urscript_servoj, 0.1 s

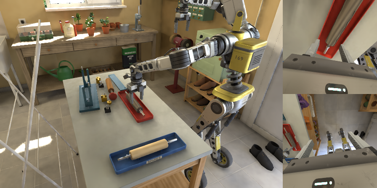R joints 126 3 -100 67 -54 96 -116, 436 32 413, 0 0 -100, 0 -100 0, 110. L joints 73 106 -97 97 92 -66 -6, 249 574 96, 1 0 -100, 4 -100 0, 64. Torso joints 433. Base. Camera -563 1130 720, 70 -51 -51, -59 -81 0
servoj([2.1925, 0.0468, -1.7514, 1.1775, -0.9446, 1.6827, -2.0319]) # right
rq_move(0) # right
servoj([1.2750, 1.8425, -1.7010, 1.7011, 1.5985, -1.1437, -0.1089]) # left
rq_move(107) # left
set_torso([0.433])
set_base([0.000, 0.000, 0.0000])

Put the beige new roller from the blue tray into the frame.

servoj([2.1912, 0.0480, -1.7524, 1.1803, -0.9458, 1.6804, -2.0307]) # right
servoj([1.2622, 1.9859, -1.7123, 1.7337, 1.6307, -1.1278, -0.0301]) # left
set_base([0.000, 0.000, -0.0002])
